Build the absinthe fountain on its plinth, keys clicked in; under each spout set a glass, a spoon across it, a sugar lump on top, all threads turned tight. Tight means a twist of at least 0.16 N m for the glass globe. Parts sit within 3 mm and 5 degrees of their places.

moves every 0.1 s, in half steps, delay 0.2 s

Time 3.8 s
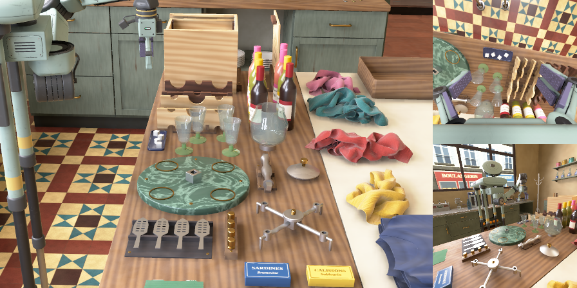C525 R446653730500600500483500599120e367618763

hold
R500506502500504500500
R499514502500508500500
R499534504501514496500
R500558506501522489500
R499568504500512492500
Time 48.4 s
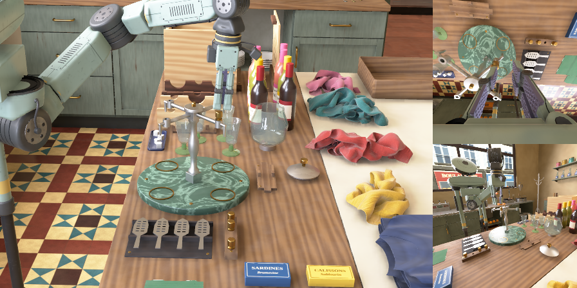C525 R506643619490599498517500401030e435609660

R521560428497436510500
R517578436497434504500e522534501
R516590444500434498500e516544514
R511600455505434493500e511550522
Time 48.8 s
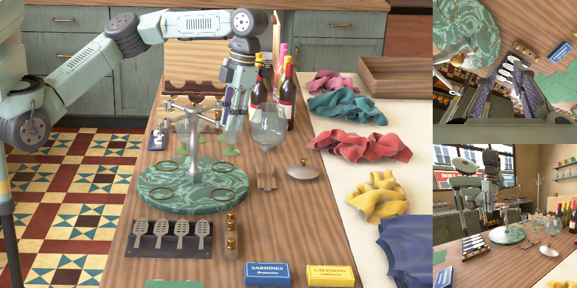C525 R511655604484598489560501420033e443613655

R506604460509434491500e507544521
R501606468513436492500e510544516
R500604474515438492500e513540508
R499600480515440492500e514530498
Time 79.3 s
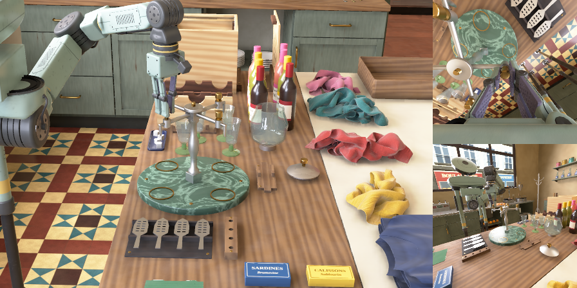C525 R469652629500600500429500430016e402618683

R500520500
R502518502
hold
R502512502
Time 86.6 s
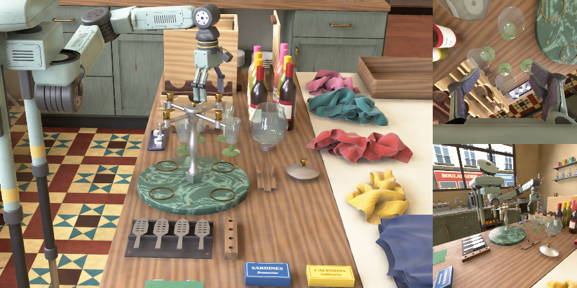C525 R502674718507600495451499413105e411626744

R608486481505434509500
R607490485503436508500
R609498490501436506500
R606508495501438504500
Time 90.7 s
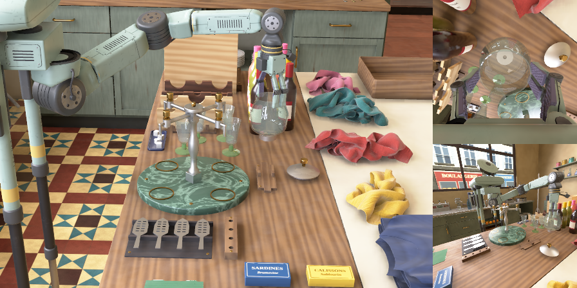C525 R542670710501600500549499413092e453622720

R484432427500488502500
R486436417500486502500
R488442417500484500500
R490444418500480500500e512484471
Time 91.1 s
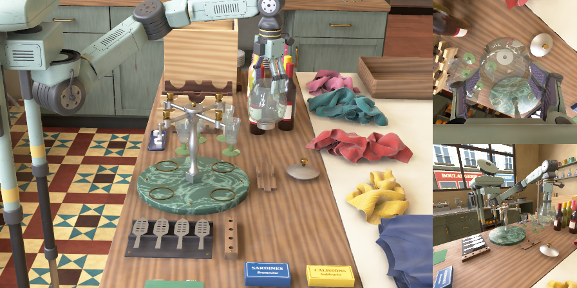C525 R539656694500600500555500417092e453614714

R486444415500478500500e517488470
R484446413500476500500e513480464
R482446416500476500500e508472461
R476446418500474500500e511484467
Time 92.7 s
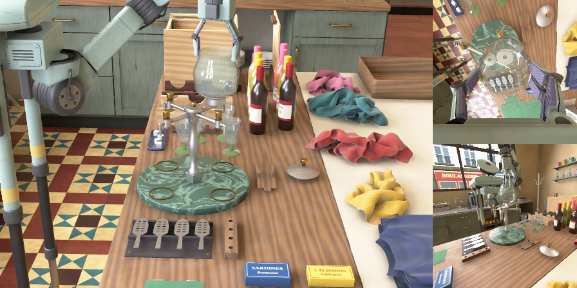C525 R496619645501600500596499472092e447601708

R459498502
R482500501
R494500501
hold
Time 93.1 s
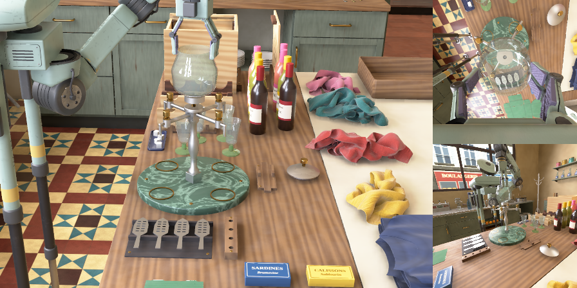C525 R486618645500600500596500474092e443600712

hold
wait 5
R500504502
R500510502
R500514502
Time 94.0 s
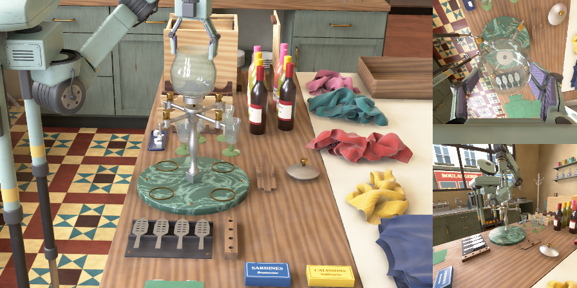C525 R486619645500600500596500474092e443600712

R500514500
hold
R500502500500500500500
hold
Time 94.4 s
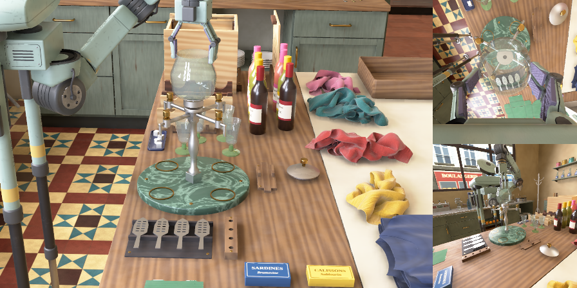C525 R486621645500600500596500474091e443601714

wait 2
R502502502
R502502502500504500500
R500502500500512500500
R500502500500534500500
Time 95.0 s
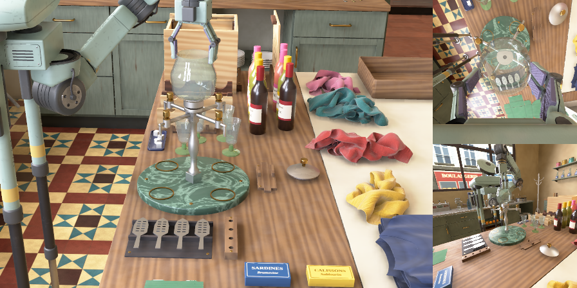C525 R486622646500600500596500473091e443602714

R500502500500558500500e514516500
R502502500500586500500e508510499
R500502498500604500500e502502500
R500502498500612500500e500500502
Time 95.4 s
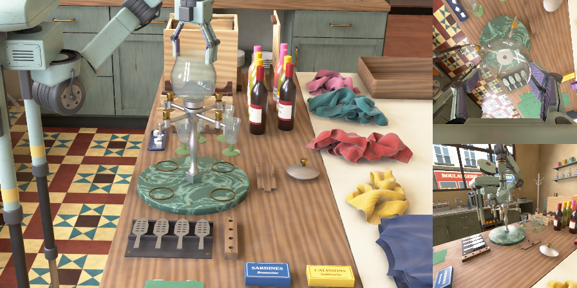C525 R486622646500600500578500438091e445604714

R500502500500614500500e500500502
R500502500500612500500e500502502
R500502500500612500500e500502502
R500502500500614500500e498500502
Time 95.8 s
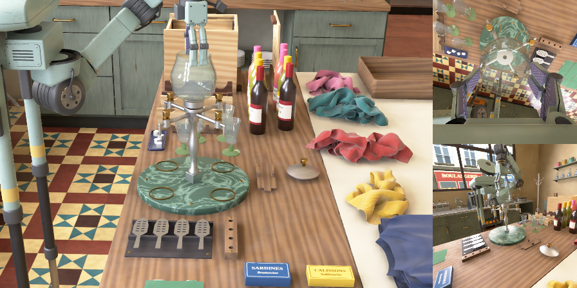C525 R486622646500600500509500400091e445604714

R502502500500612500500e498500502
R502500500500614500500e500500500
R500500498500612500500e500500500
R500500498500614500500e498500500
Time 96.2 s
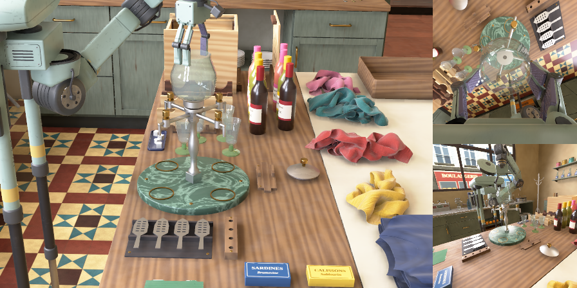C525 R486622646500600500433500426091e445604714

R500500500500612500500e498500502
R500500500500614500500e500500502
R500500500500614500500e500500502
R500500500500612500500e498500502
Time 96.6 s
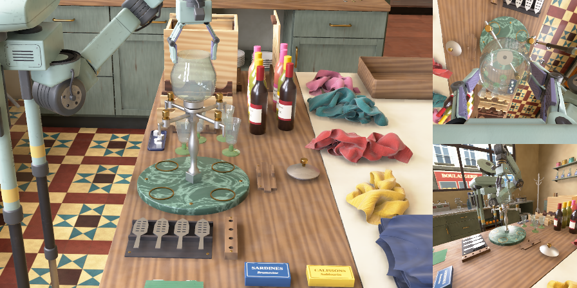C525 R486622646500600500400500499091e445604714

R500500500500612500500e498500502
R500500500500612500500e498500502
R500500500500612500500e500500500
R500500500500614500500e498500502
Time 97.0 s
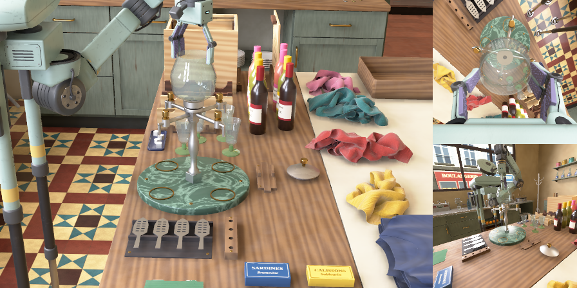C525 R486622646500600500431500572091e445604714

R500500500500612500500e498500502
R500500500500614500500e498500502
R500500500500614500500e498500502
R500500500500612500500e498500502
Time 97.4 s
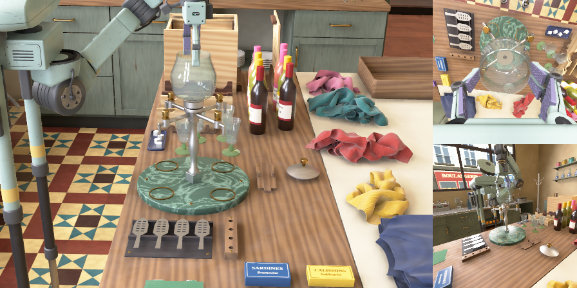C525 R486622646500600500506500600091e445604714

R498500500500606500500e498500502
R500500500500584500500e500502502
R500500500500556500500e500500502
R500498500500526500500
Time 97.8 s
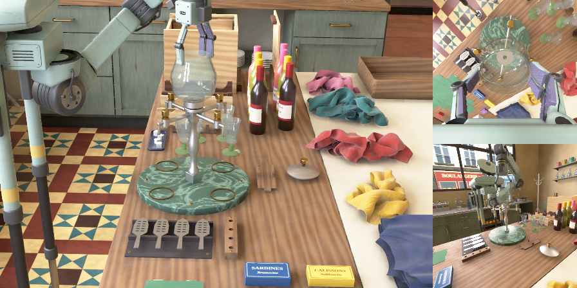C525 R486622646500600500572500569091e445604714

hold
hold
R500502500500496500513
R500504500500488500500
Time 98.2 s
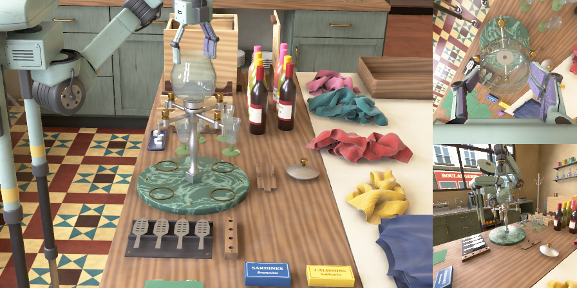C525 R486622646500600500580500560091e446604714

R500504500500464500500e496500501
R500502500500442500500e494496501
R500500500500418500500e492494501
R500498500500402500500
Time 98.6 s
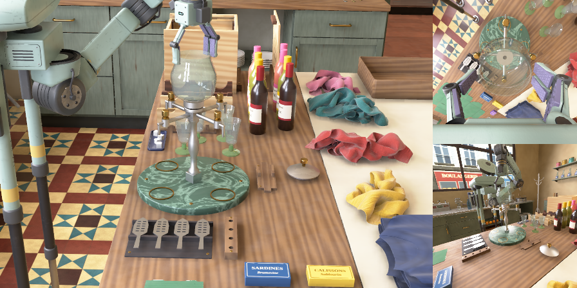C525 R486623646500600500563500577104e445604714

R500500500498394500500e478478501
R500500500500394500500e490490501
R500500500500394500500e498500500
R500500500500394500500e500500500
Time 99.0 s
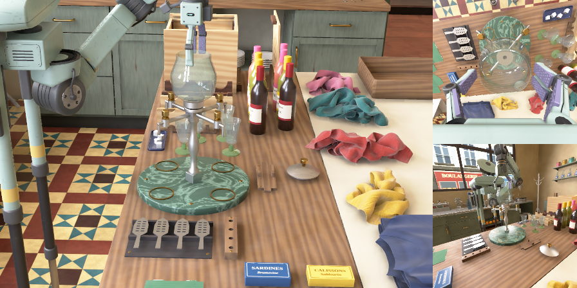C525 R486622646500600500494500600104e441600714

R500500500500394500500e500502502
R500500500500392500500e502502502
R500500500500392500500e500502500
R500500500500394500500e500500500
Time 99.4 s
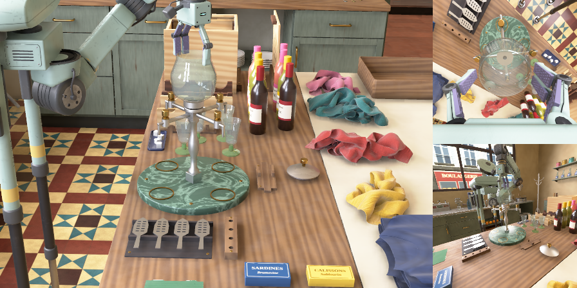C525 R486622646500600500426500567104e441600714

R500500500500392500500e500502500
R500500500500392500500e502502502
R500500500500394500500e500502502
R500500500500392500500e500500502
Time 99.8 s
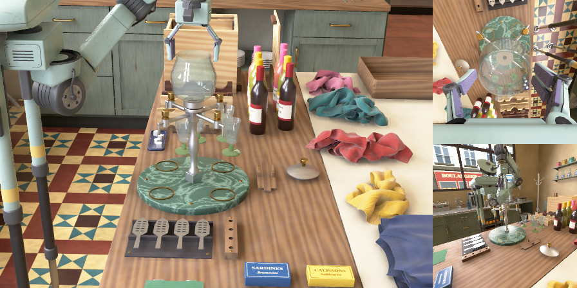C525 R486622646500600500400500496104e441600714

R500500500500392500500e500500500
R500500500500394500500e500500500
R500500500500392500500e500502500
R500500500500392500500e500502500
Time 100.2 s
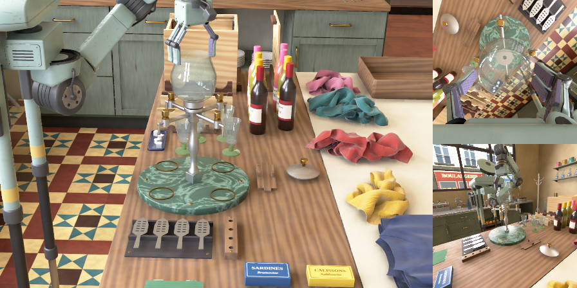C525 R486622646500600500432500427104e441600714

R500500500500392500500e500500500
R500500500500394500500e500500500
R500500500500394500500e500500500
R500500500500394500500e502502500
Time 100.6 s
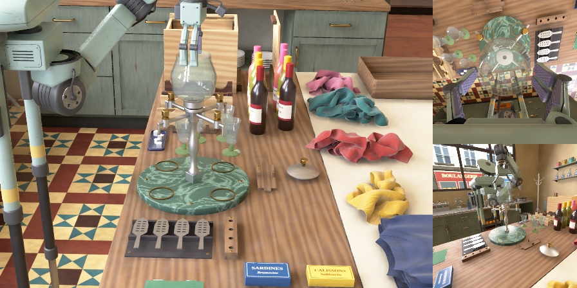C525 R486622646500600500504500400104e441600714

R500500500500392500500e502500500
R500500500500392500500e500500500
R500500500500392500500e500500500
R500500500500394500500e500500500
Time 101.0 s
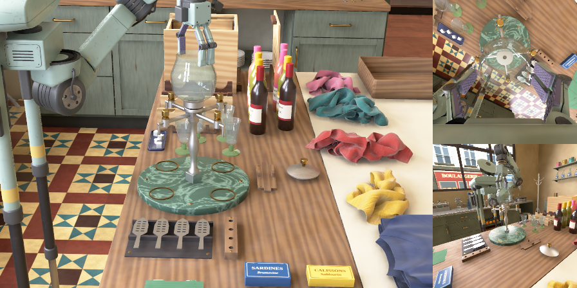C525 R486622646500600500573500432104e441600714

R500500500500394500500e502500500
R500500500500400500500e502500500
R500500500500418500500e500500500
R500500500500446500478e500502500
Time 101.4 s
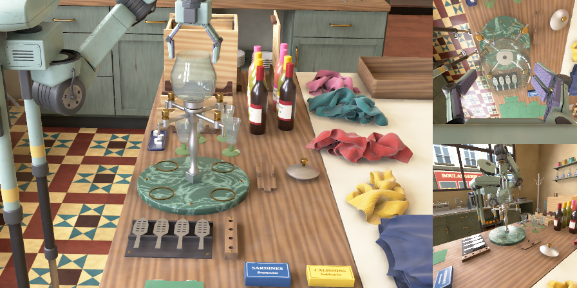C525 R486622646500600500600500500104e441600714

hold
R500500500500504500500
R500500500500534500500
R500500500500560500500
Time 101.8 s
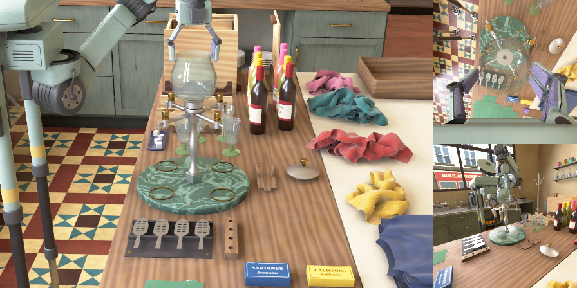C525 R486622646500600500597500522093e442601714

R500500500500586500500e522522499
R500500500500604500500e510510499
R500500500500612500500e502502500
R500500500500614500500e500498500
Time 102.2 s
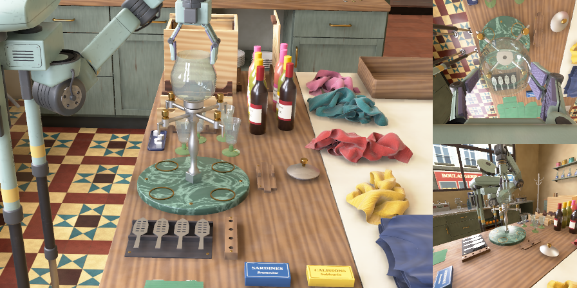C525 R486622646500600500594500466093e445605714

R500500498500614500500e500498500
R500500498500616500500e500498498
R500500500500616500500e500500500
R500500500500616500500e498500500
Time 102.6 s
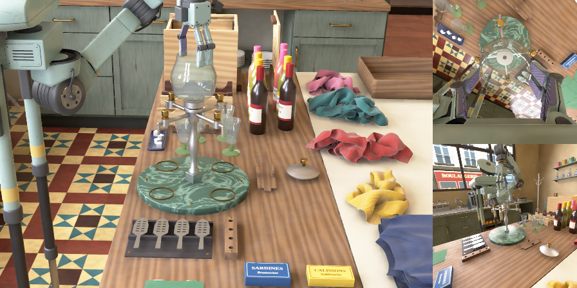C525 R486622645500600500538500408093e446604714

R500500500500616500500e498500500
R500500500500614500500e498500500
R500500500500612500500e500498500
R500500500500614500500e500498500
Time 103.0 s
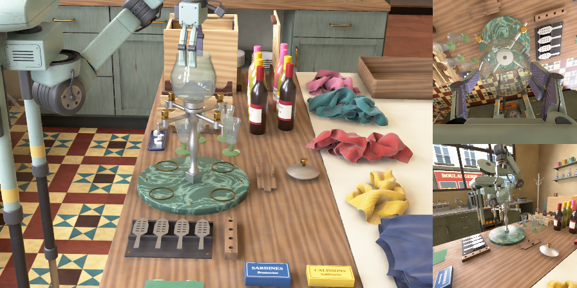C525 R486622646500600500457500410093e446605714

R500500500500616500500e500498500
R500500500500612500500e500500500
R500500500500614500500e500500500
R500498500500614500500e498500500
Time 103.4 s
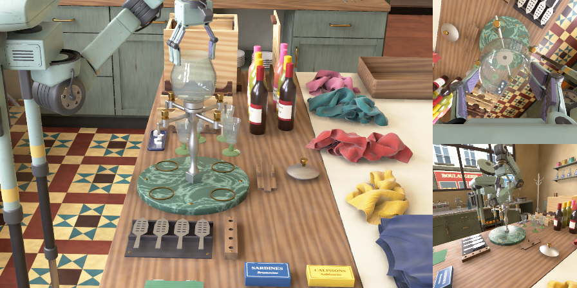C525 R486623646500600500404500471093e446605714

R500498500500614500500e498498500
R500498500500614498500e498498500
R500498498500614498500e500498500
R500498498500614500500e500500500
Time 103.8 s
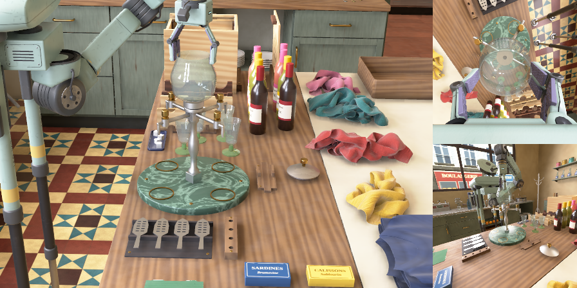C525 R486623646500600500414500551093e446605714

R500498500500614500500e500500500
R500498500500614500500e498500502
R500498500500614500500e498498502
R498498500500616500500e498498500
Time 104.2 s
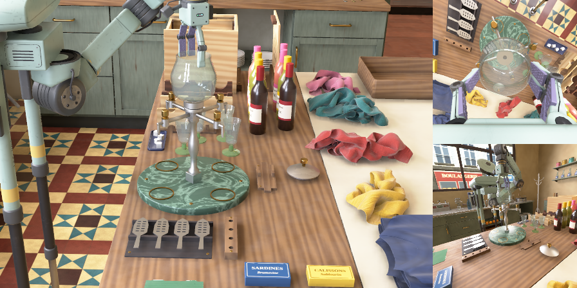C525 R486623646500600500480500598092e446605714

R498498500500616500500e498500500
R500498500500610500500e498498500
R500498500500584500500e500498500
R500498500500554500500e500498500
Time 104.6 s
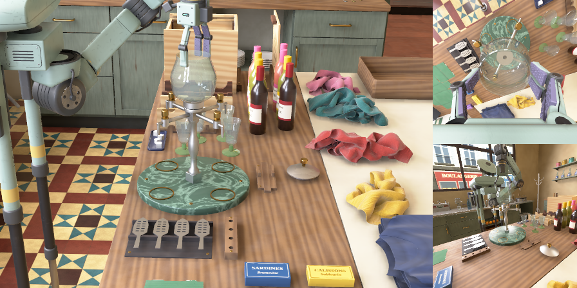C525 R486623646500600500559500581092e446605714

R500498500500528500500
hold
hold
hold
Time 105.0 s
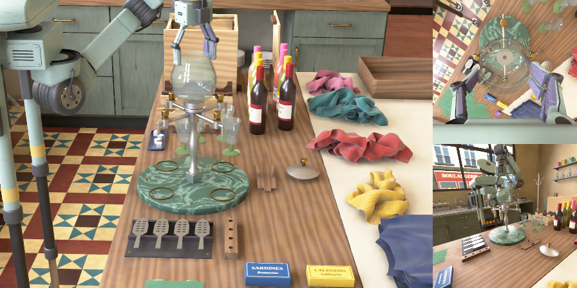C525 R486623646500600500577500563092e446605714

hold
hold
R500496500
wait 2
R498498500500496500512
R498500500500486500500
R500500502500464500500e496498501
R500502502500442500500
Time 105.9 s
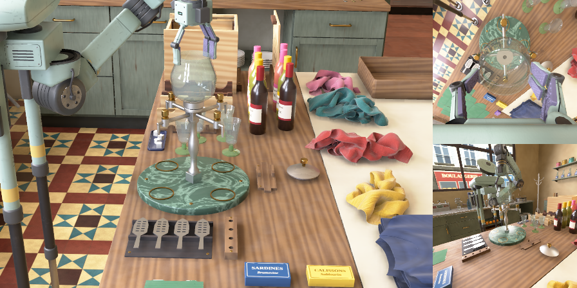C525 R486622645500600500575500567100e445604714

R500502500500420500500e490492501
R500500500500402500500
R500500500498396500500e480480499
R500498500498392500500e490490501
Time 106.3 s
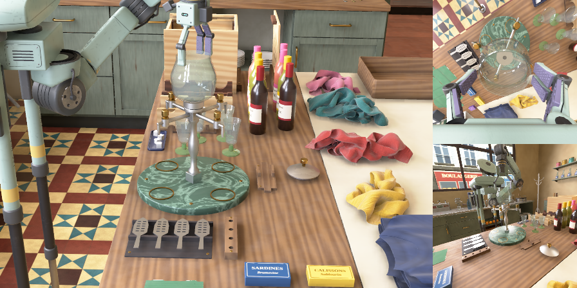C525 R486623646500600500529500596104e443602714

R500500500500394500500e500500500
R502500500500392500500e502500500
R500500500500392500500e500500500
R500500500498392500500e500502500
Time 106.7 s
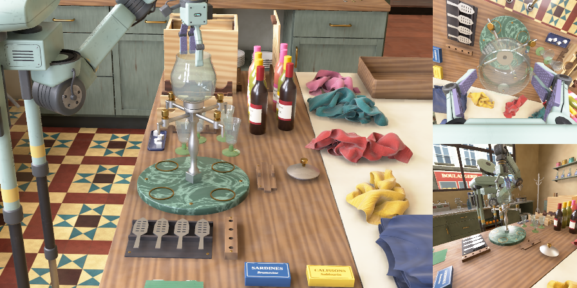C525 R486623646501600500453500588104e441600714

R500500500500392500500e500502500
R500500500500392500500e502500500
R500500500500394500500e502500500
R500500500498394500500e502502500
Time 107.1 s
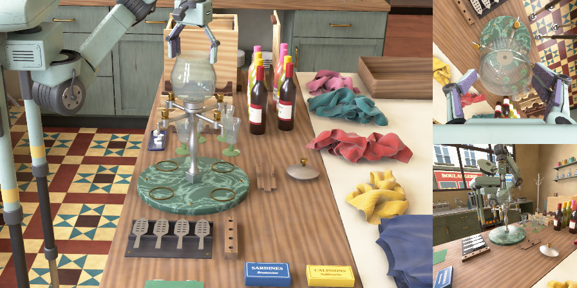C525 R486622646500600500405500530104e441600714

R500500500500394500500e500502500
R500500500500394500500e500500500
R500500500500394500500e500500500
R500500500500394500500e500500500
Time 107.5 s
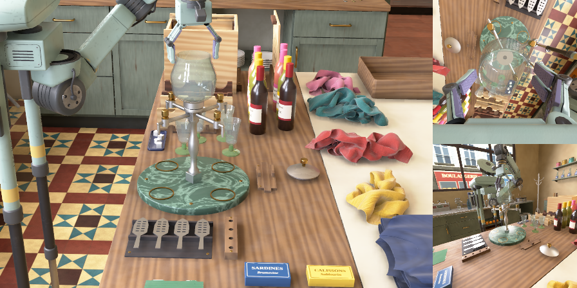C525 R486623646500600500411500454104e441600714

R500500500500392500500e500500500
R500500500500392500500e500500500
R500500500498392500500e500502502
R500500500498392500500e500502502
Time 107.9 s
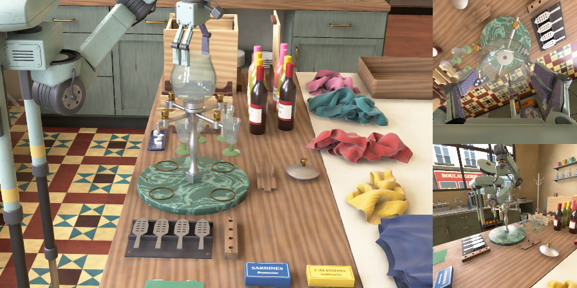C525 R486623646500600500469500405104e441600714

R500500500500392500500e500500500
R500500500500394500500e502500500
R500500500500394500500e502500500
R500500500500394500500e500500500
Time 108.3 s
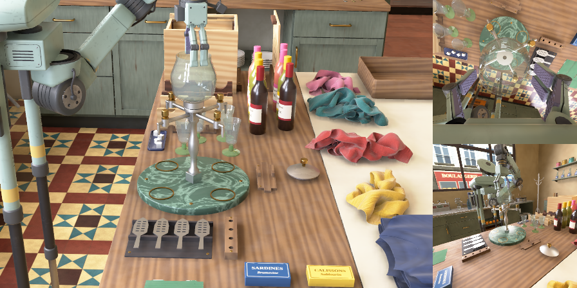C525 R486622646500600500545500411104e441600714

R500500500500392500500e500500500
R500500500500394500500e500502500
R500500500500392500500e500502500
R500500500500398502500e500500500
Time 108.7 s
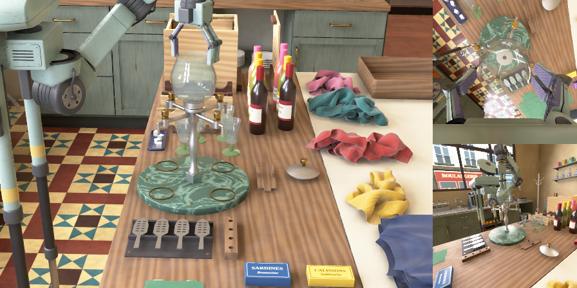C525 R486623646501600500595499468104e441600714

R500500500500420500500e500500500
R500500500500446500478e502502500
hold
R500500500500504500500
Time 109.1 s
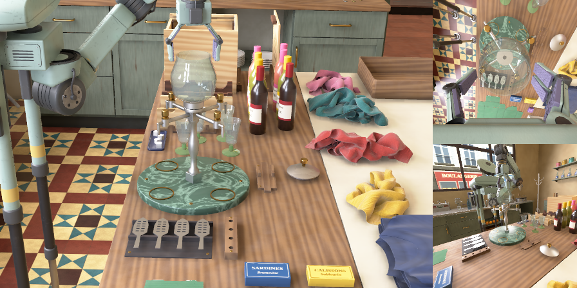C525 R486623646500600500597500526103e441600714

R500500500500534500500
R500500500500560500500
R500500500500584500500e524524500
R500500500500604500500e512512500
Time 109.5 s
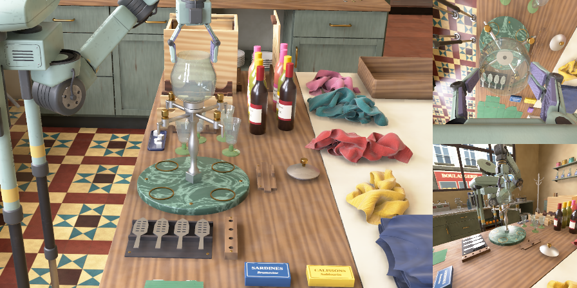C525 R486622646500600500600500506092e444603714

R500500500500614500500e502502500
R500500500500614500500e498498500
R500500500500612500500e498498500
R500500500500612500500e500498500
